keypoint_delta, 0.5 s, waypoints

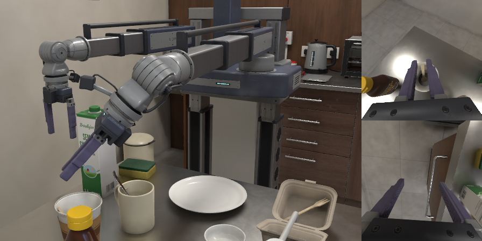R -361 361 1081, 0 100 0, 87 0 -49, 80. L -214 295 655, -68 72 -12, -18 0 98, 20. Camera 1379, 0 29 96, 100 1 0

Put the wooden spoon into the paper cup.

done
